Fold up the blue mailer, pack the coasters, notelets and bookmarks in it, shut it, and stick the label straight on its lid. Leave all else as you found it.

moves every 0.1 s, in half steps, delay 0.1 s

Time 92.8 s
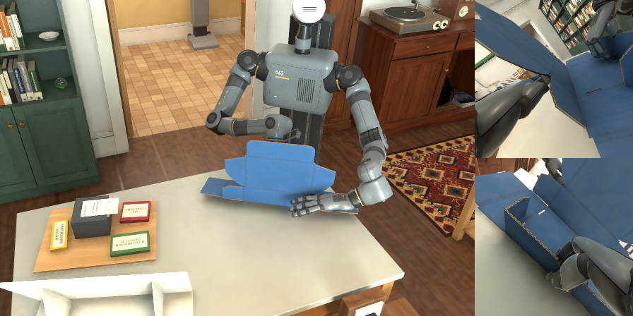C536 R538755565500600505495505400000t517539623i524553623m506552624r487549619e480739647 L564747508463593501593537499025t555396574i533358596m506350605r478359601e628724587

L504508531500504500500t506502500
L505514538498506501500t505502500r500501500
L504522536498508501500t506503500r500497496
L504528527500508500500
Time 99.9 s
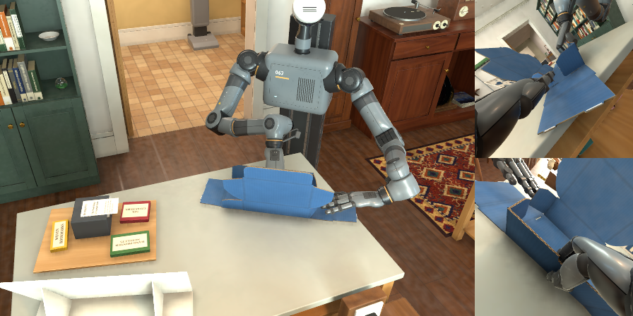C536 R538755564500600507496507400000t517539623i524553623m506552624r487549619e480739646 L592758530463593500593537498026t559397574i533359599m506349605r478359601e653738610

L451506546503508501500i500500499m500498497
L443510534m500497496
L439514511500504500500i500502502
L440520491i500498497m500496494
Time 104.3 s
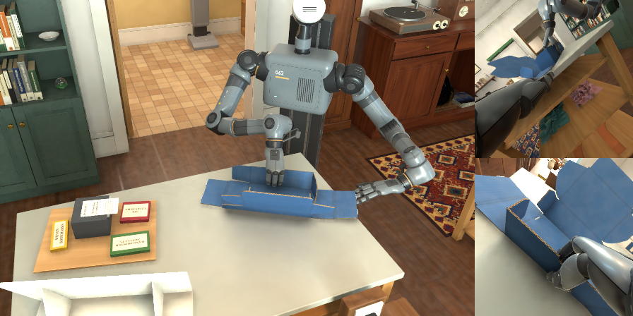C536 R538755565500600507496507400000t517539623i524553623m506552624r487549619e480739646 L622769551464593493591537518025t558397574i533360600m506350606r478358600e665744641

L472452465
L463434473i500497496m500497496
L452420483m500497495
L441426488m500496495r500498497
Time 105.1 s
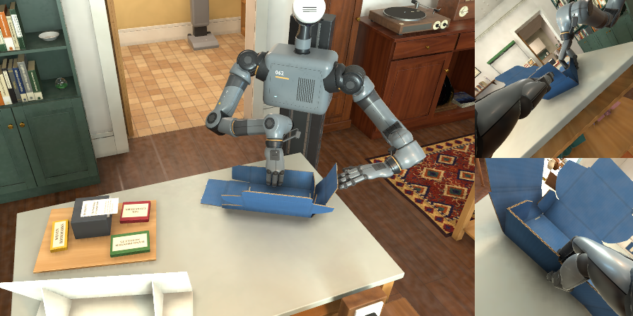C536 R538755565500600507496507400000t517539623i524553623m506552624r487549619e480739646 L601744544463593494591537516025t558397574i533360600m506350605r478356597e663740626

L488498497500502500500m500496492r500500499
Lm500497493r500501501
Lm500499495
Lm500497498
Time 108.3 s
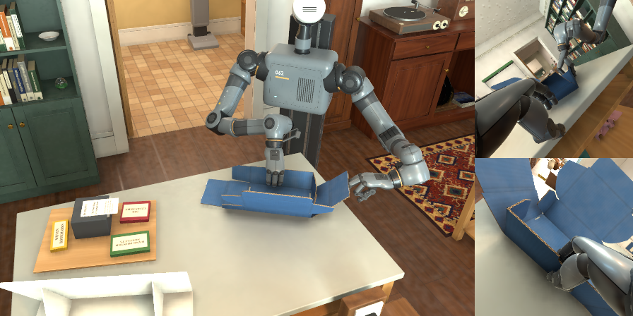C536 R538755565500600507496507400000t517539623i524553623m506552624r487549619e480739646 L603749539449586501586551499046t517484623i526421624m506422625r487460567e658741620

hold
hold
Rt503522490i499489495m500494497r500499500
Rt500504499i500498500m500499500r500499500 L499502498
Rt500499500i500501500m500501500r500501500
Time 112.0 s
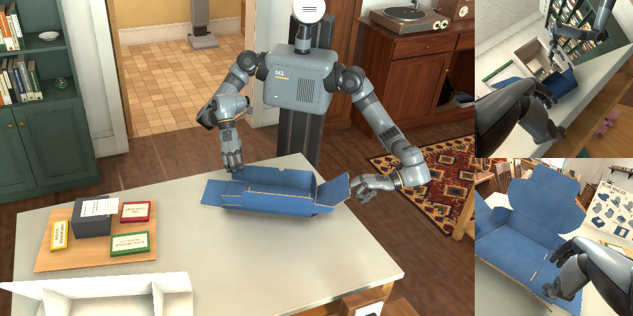C536 R498733560533594506491509401044t517516624i526577625m506577624r485577621e469736654 L603750539450586501586550499048t517486623i526421624m506421625r487460567e658741620

R428506424496508473500
R443508414498508472500
R459512404498508472500
R475514401496508473500
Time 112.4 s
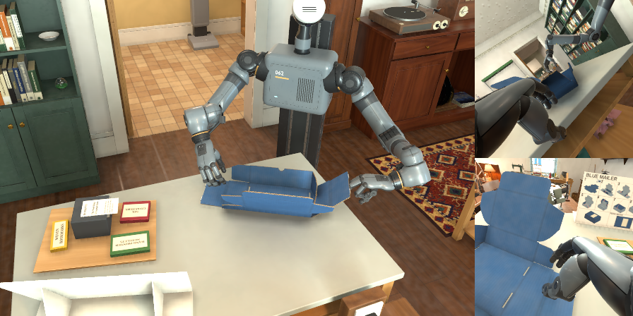C536 R485734542553585503488511401044t517516624i526577625m506577624r485577621e471730645 L603750539450586501586550499048t517486623i526421624m506421625r487460567e658741620

R494518403497508475500
R504520420497508479500
R506512457
hold
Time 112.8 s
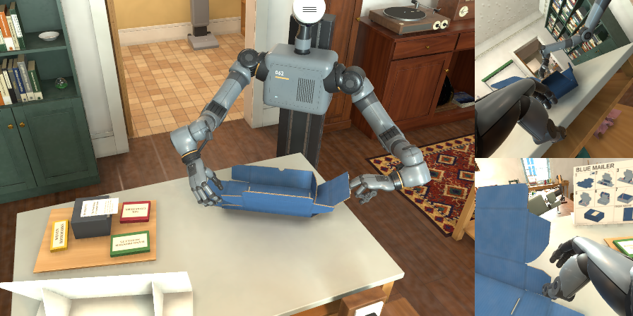C536 R485738525565576499485511402044t517516624i526577625m506577624r485577621e476722635 L603750539450586501586550499048t517486623i526421624m506421625r487460567e658741620

hold
hold
hold
hold
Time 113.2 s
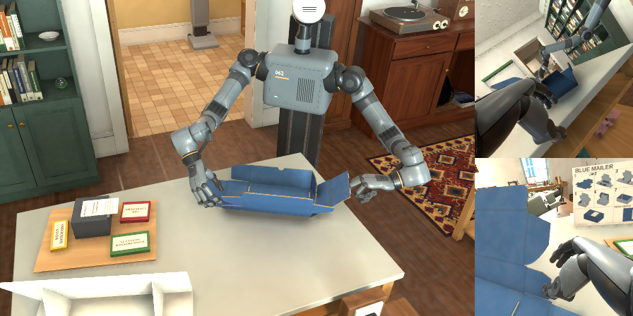C536 R485737525565576498485511402044t517516624i526577625m506577624r485577621e476722635 L603750539450586501586550499048t517486623i526421624m506421625r487460567e658741620

R502500499
hold
hold
L533496495t500498500i500501500m500502500
R500500500 L563486492499502498500t500494500i500505500m500505500
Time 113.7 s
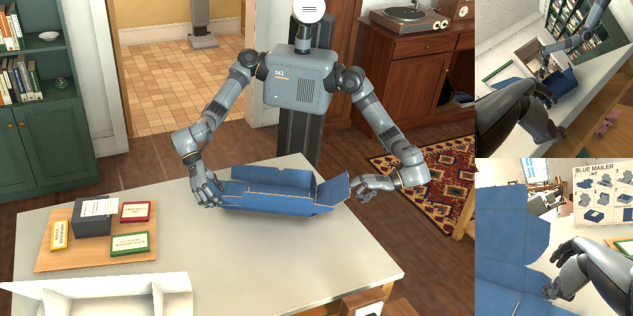C536 R485738525565576498484511402044t517516624i526577625m506577624r485577621e476722635 L605749538450587501587550499048t517486623i526421624m506421625r487460567e659740619

L558458497500502491500
L535430503499500485500i500504500m500505500
L502412513499502480500t500499500i500501500m500501500
L472410520500502476500t500492499i500503500m500504499r500500499
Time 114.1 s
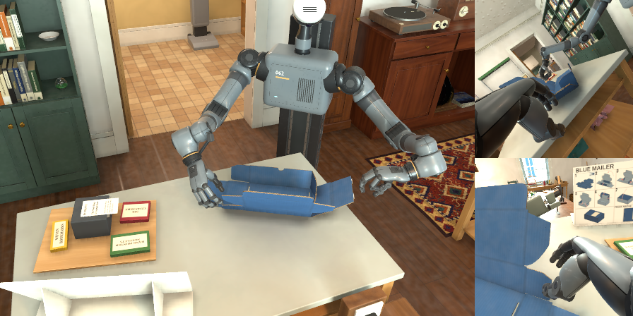C536 R486737525564576498485511402044t517516624i526577625m506577624r485577621e477722635 L614736539459591501591541498037t517481623i526426624m506427625r487460567e664733616

L443428525500502473500t500499500i500501500m500501500r500500501
L418450528500502473500t500495500i500502500m500503500r500501500
L405468528499502474500t501487497i499507499m500507498r500500498
L402482527499502474500t500499500i500501500m500501500r500500499
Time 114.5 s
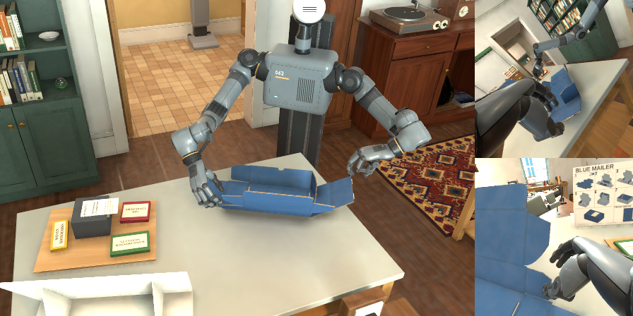C536 R485738525564576498485511402044t517516624i526577625m506577624r485577621e476722635 L598724545479598501598521496027t517474623i526429624m506431624r487460566e665726610

L407496524499500479500t500504501m500498501r500500501
R502502499 L416508520499500485500
R509510500 L424520517500500487500r500500501
R517520499 L429528514498500487500t500502500m500499500
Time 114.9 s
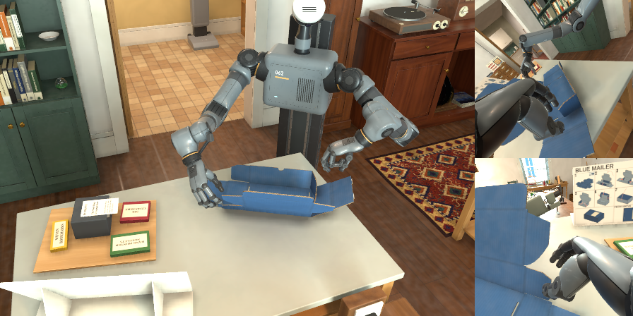C536 R486738525564576498485511402044t517516624i526577625m506577624r485577621e477723635 L580726550494600501600506496032t517477624i526428624m506429625r487460567e659722602

R519524498 L443536512497500490500
R519524498502498499500 L460542508499500494500
R521524499 L478546504
R521522499 L492546502
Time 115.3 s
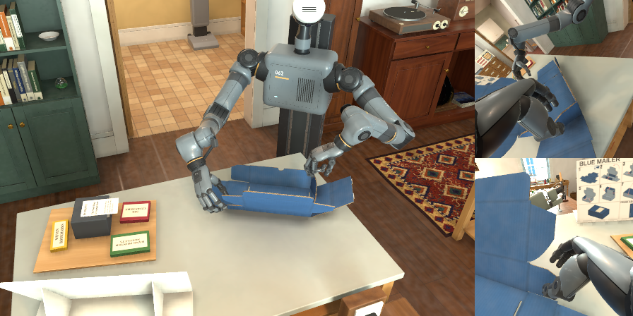C536 R491745525565576500486512402044t517516624i526577625m506577624r485577621e479725635 L570736552500600500600500496033t517478624i526428624m506428625r487460567e656724600

R520522499 L500546500
R520522499 L500542500
R511514499500498500500 L500526500
hold
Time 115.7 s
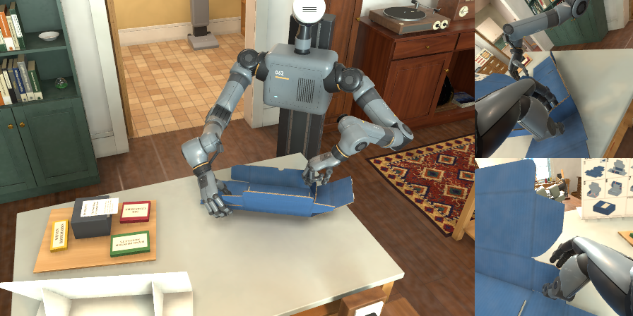C536 R494748524565576500486512402044t517516624i526577625m506577624r485577621e481727635 L570743552500600500600500496033t517478624i526428624m506428625r487460567e656727603

R500500500
hold
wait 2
R498498501 L501498502
L501496502
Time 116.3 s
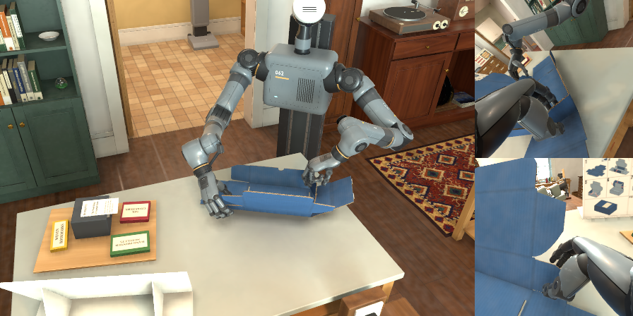C536 R494748524565576500486512402044t517516624i526577625m506577624r485577621e481727635 L570743552500600500600500496033t517478624i526428624m506428625r487460567e656727603

hold
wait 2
Rt500505500i499494500m500495500r500495500 Lt500495500i500504500m500505500
hold
Rt500505500i499494500m500495500r500495500 Lt500495500i500504500m500505500
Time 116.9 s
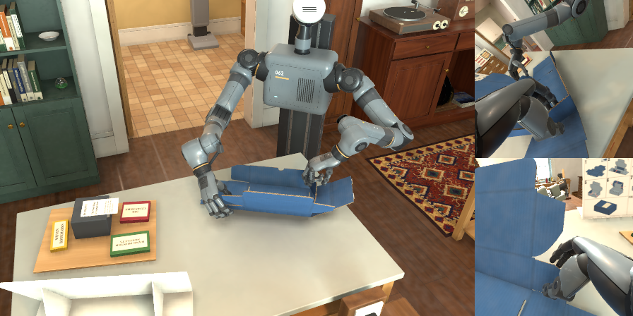C536 R494748524565576500486512402040t517518624i526574625m506575624r485574621e481727635 L570743552500600500600500496029t517476624i526430624m506431625r487460567e656727603

Rt500504500i499494500m500495500r500495500 Lt500496500i500504500m500505500
Rt500504500i499494500m500495500r500495500 Lt500496500i500504500m500505500
Rt500504500i499494500m500495500r500495500 Lt500496500i500504500m500505500
Rt500504500i499494500m500495500r500495500 Lt500496500i500504500m500506500
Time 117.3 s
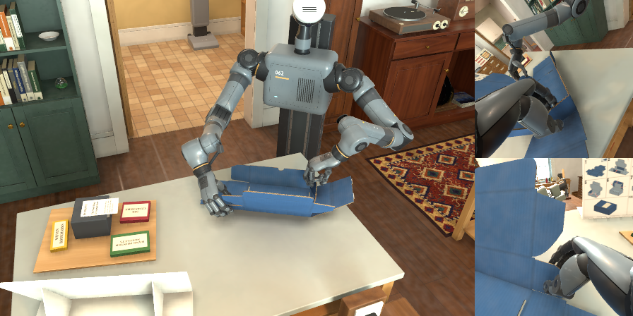C536 R494748524565576500486512402028t517523624i525567625m506568624r486568621e481727635 L570743552500600500600500496018t517471624i525435624m506437625r487460567e656727603

Rt500505500i499494500m500495500r500495500 Lt500496500i500504500m500506500
Rt500505500i499494500m500495500r500494500 Lt500496500i500504500m500506500
Rt500505500i499493500m500495500r500494500 Lt500496500i500504500m500506500
Rt500505500i499493500m500495500r501494500 Lt500495500i500504500m500506500
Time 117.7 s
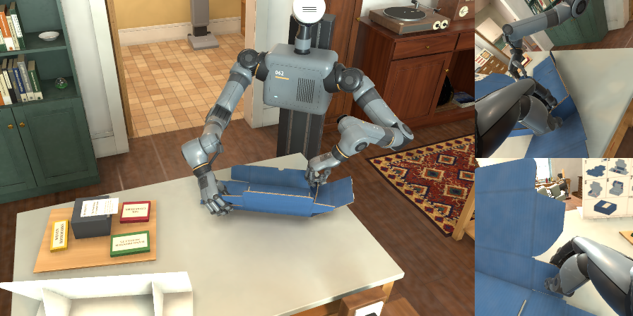C536 R494748524565576500486512402016t517529624i525560625m506562624r486562621e481727635 L570743552500600500600500496007t517466624i525440624m506444625r487460567e656727603

Rt500505500i499493499m500495500r501494500 Lt500495500i500504500
Rt500505500m500495500r501494500 Lt500495500i500504500
Rt500501500i500498499m500495500r501494500 Lt500500499i500505500
Rm500495500 Lt500493498i500503499m500505498
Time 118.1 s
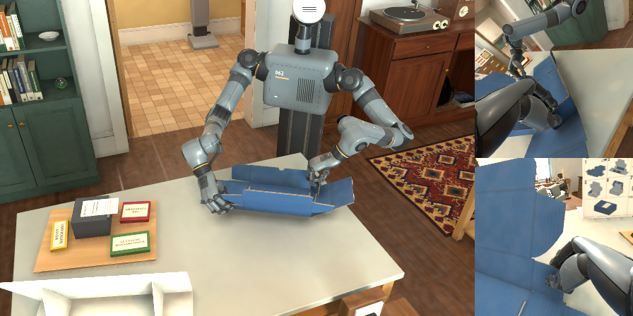C536 R494748524565576500486512402006t517532624i524554625m506556625r487554621e481727635 L570743552500600500600500496001t517463624i524444625m506448626r487460567e656727603

Rt500504499i500498499m500500499r500496499 Lt502479492i499509496m500511494r500500498
Rt502518495i499490497m500498498r500497499 Lt505465483i499515492m500516490r500500497
Rt504531487i499483492m500495496 Lt506463480i499517492m500518489
Rt505538481i498477489m500491496 Li499518492m500518488r500500497
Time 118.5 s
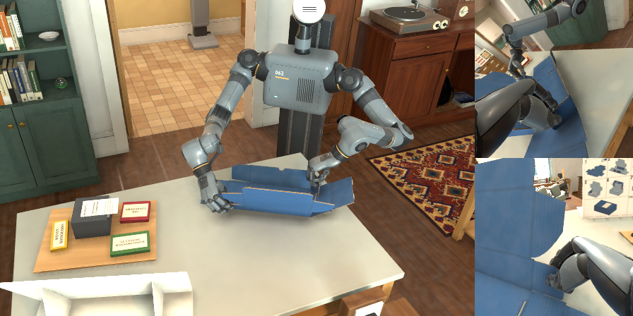C536 R494748524565576500486512402000t517537623i524554625m506552623r487550621e481727635 L570743552499600500600501496000t517460623i524445624m506450625r487460564e656727603

Rt505535482i498477488r500499500 Lr500500497
Ri498476488r500495497 Lt505465481r500500497
Rm500492496r500494497 Lr500500497
hold
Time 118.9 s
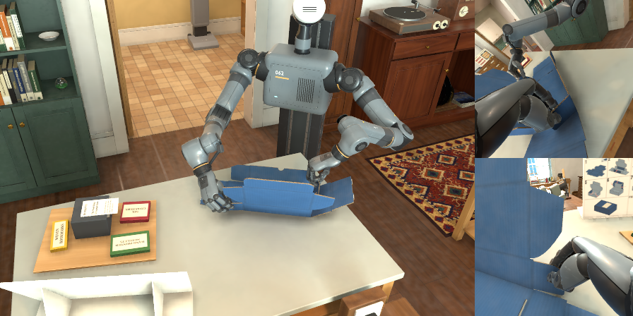C536 R494748525565576500486512402000t516538623i524553625m506551623r487549620e481727635 L570743552499600500600501496000t517460623i524445624m506450624r487460561e656727603

Rr500496498 Lm500518489r500499497
hold
hold
Lr500499499
hold
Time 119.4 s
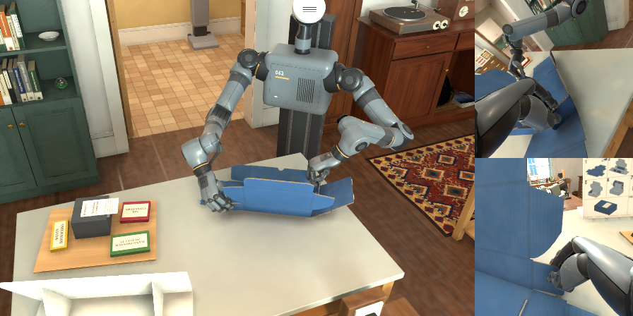C536 R494748525565576500487512402000t516538623i524553625m506551623r487549620e481727635 L570743552499600500600501496000t517460623i524445624m506450625r487458557e656727603

hold
Lr500499499
L499502498
L498504496
R499500503494500501500 L499506494
R500498509484500503500 L498508492
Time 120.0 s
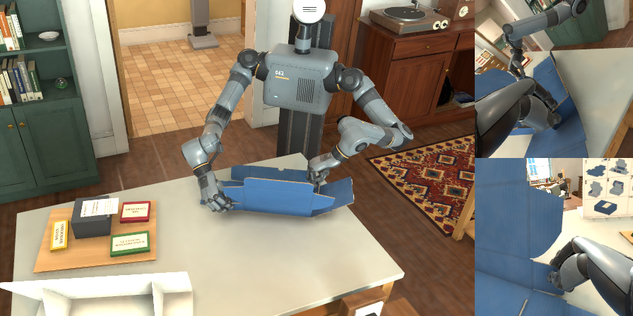C536 R494748525565576499487510401000t516538623i524553625m506551623r487549620e480728636 L570743551499600500600501496000t517460623i524445624m506450625r486457556e656727602

R501498515478502504500 L498510492499498498500
R500498518477502502500 L498510492
R500500518477500502500 L498512492
R499502516478500504500 L498514492
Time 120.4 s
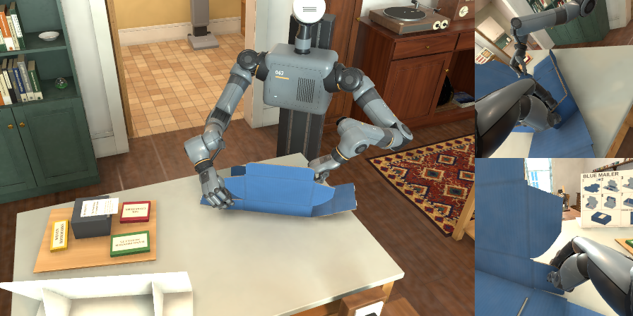C536 R495746528563576486486493401000t516538623i524553625m506551623r487549620e480736644 L570744550500600500600500497000t517460623i524445624m506449625r486457556e655727602

R501504517479500503500 L499512494
R501506517479500501500
R501508517479498503500
R501510517479498503500t506532483
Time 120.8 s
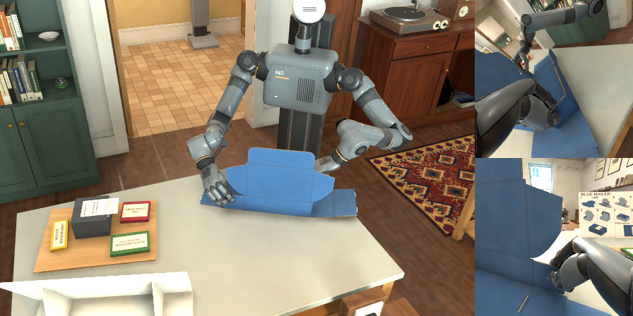C536 R495746531561574473486476404000t516538623i524553625m506551623r487549620e481743652 L570745549500600500600500497000t517460623i524445624m506449625r486457556e655727602

R500512513484500503500
hold
hold
hold
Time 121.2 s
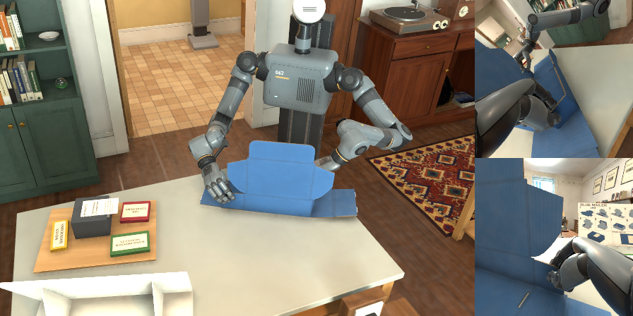C536 R495746533560573467486469406000t517539623i524553625m506551622r487548619e482746655 L570745549500600500600500497000t517460623i524445624m506449625r486457556e655727602

hold
Ri498475487m500493496 Lt502481492i499509496m500510494
Lt501500500i500501500m500501500
Lt500501500i500499500m500499500
Lt500501500i500498500m500498500
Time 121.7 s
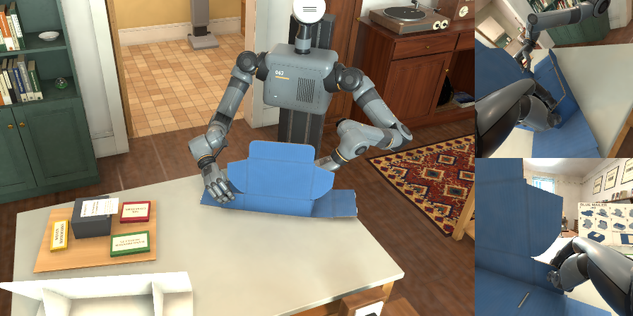C536 R495746533560573467486469406000t517539623i524553625m506551622r487548619e482746655 L570745549500600500600500497000t517462624i524444625m506448626r486457556e655727602

Lt500501500i500498500m500498500
Lt500502500i500498500m500497500
Lt500509500i501491500m500487499r500501504
Lt500513500i501486500m500484499r500501505
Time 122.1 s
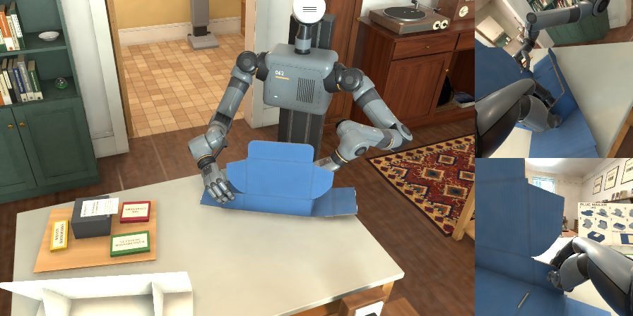C536 R495746533560573467486469406000t517539623i524553625m506551622r487548619e481746655 L570746549500600500600500497007t517465624i525440624m506443625r486458557e655727602

Rt504531484 Lt500517500i502483500m500482499r500501505
Lt500516500i502484500m500484500r500501505
Li501491500r500501505
Li500497500r500501504
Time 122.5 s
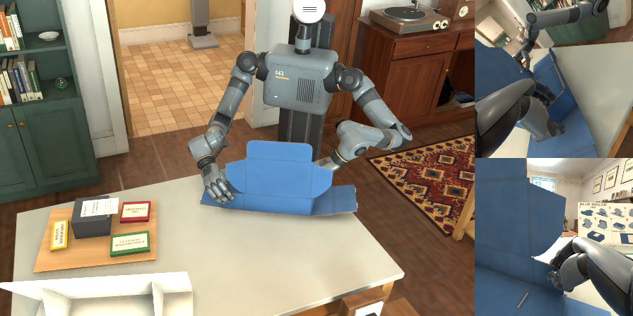C536 R495746533560573467486469406000t517539623i524553625m506551622r487548619e481746655 L570746549500600500600500497046t517484624i527421625m506422625r487459565e655727602

hold
hold
hold
L500496500
L500494500
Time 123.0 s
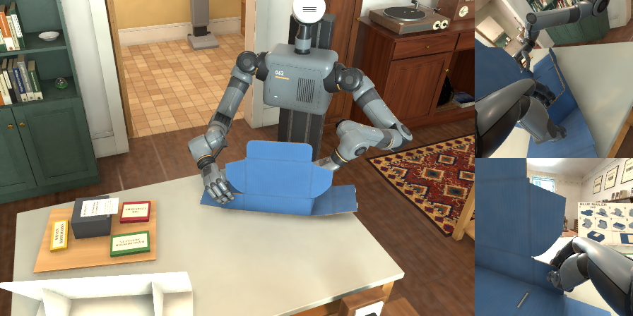C536 R495746533560573467486469406000t517539623i524553625m506551622r487548619e481746655 L570745549500600500600500497048t517486624i526421625m506421625r487460566e655727602

L499496498
L499494498
L500488500
L500482500
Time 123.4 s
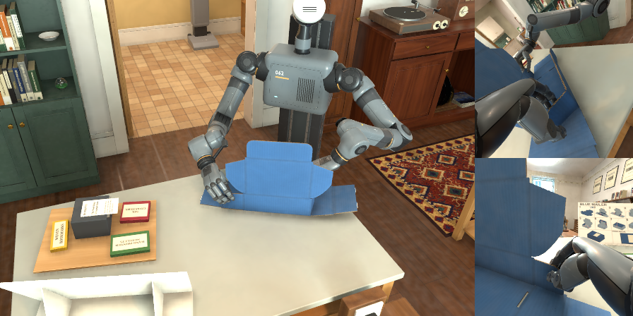C536 R495746533560573467486469406000t517539623i524553625m506551622r487548619e481746655 L570743549500600500600500497048t517486624i526421625m506421625r487460566e655727601

L499482498
Ri498474486m500492496r500498499 L502476499
L508466498
L513458498
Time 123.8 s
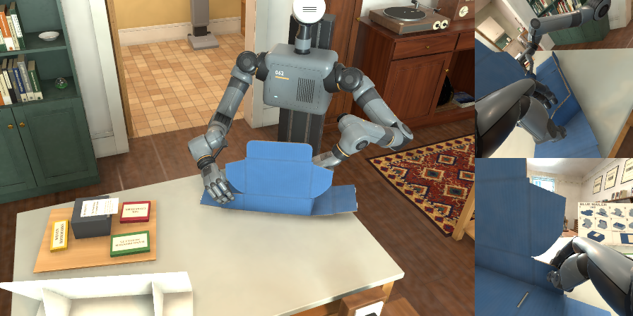C536 R495746533560573467486469406000t517539623i524553625m506551622r487548620e481746655 L571738549500600500600500497048t517486624i526421625m506421625r487460566e655724600

L514456498
L510466497
L504484498
hold
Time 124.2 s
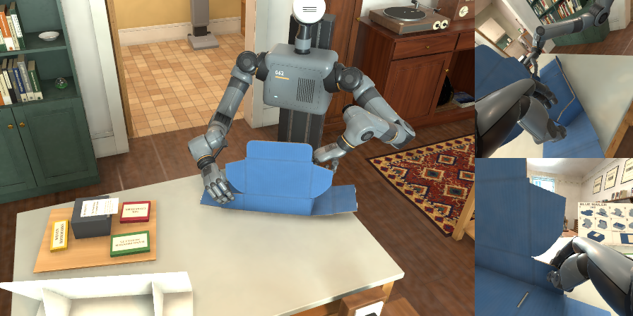C536 R495746533560573467486469406000t517539623i524553625m506551622r487548620e481746655 L573731549500600500600500497048t517486624i526421625m506421625r487460566e656722598

Rt503531485
hold
hold
hold
L499502498
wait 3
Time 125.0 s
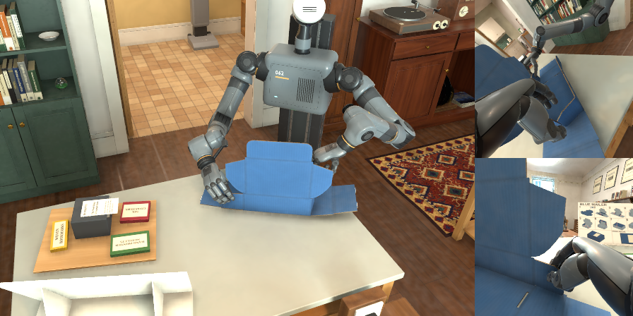C536 R495746533560573467486469406000t517538623i524553625m506550622r487548620e481746655 L573731548500600500600500497048t517486624i526421625m506421625r487460566e656722598

L487522500500502500500
L473544500
L473554500500502500500
L479552501
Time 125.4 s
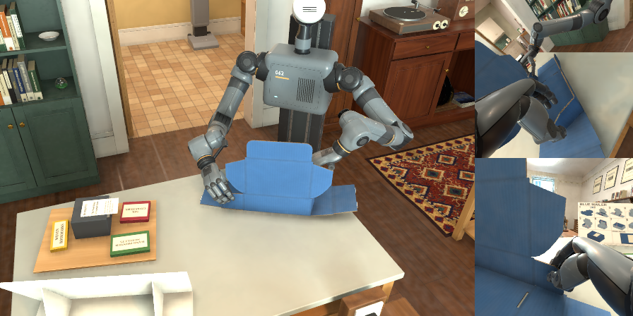C536 R495746533560573467486469406000t517538623i524553625m506550622r487548620e481746655 L568740549500600500600500495048t517486624i526421625m506421625r487460566e654725599

L489548501500502500500
L497544499
L490534494
L480524492
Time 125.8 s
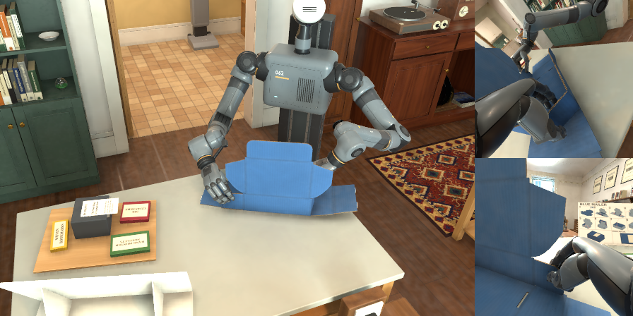C536 R495746533560573467486469406000t517538623i524553625m506550622r487548620e481746655 L567748548500600500600500494048t517486624i526421625m506421625r487460566e653728600

L472512489
L468506489
L466504494
L469506499
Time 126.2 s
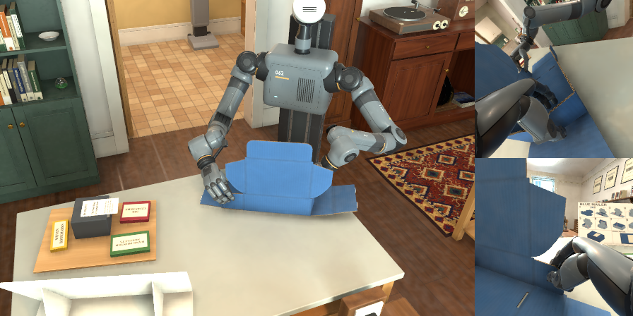C536 R495746533560573467486469406000t517538623i524553625m506550622r487548620e481746655 L559750547500600500600500494048t517486624i526421625m506421625r487460566e648729597

Rt503531485m500492495r500499500 L470504503
L473504504
L477504507
L479504508
